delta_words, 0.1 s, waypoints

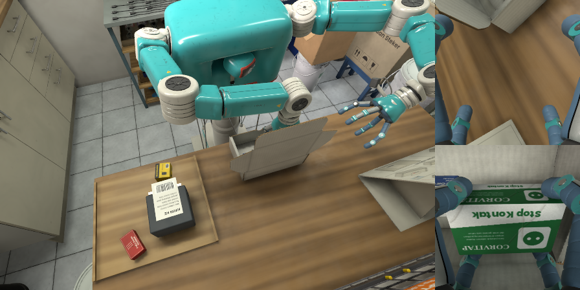R 196 613 387, 6 100 -3, 88 -7 -47, 78, tips 0 -48 123, 47 0 123, 0 43 123, -42 0 123. L 403 539 388, -71 67 -20, -29 -2 96, 117, tips 0 65 123, 65 0 123, 0 -65 123, -65 0 123. Base. Camera 1488, -3 85 53, 100 4 0

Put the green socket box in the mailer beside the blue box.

R left 1 down 15 tipaway 0 close 15t500510499i482500498m502483497r516500497 L right 0 cw 1 open 1t500501500i500500500m500499500r500500500 B500500500
